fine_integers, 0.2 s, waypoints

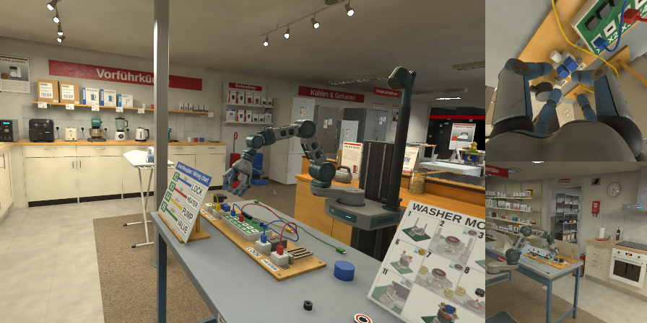R 711 -155 132, 43 2 -90, 90 3 43, 73, tips 0 -47 157, 26 0 157, 0 45 158, -26 0 158. Base. Camera 1295 1003 467, -47 -87 -15, -88 47 5
71099,-15502,13237,19529,20120,4564,7334,0,-4721,15712,2573,0,15742,0,4514,15752,-2585,0,15756,0,0,0

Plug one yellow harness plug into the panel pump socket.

71100,-15501,13234,19480,20064,4509,9033,0,-4644,15721,2585,0,15738,0,6214,15752,-2597,0,15752,2,0,-5
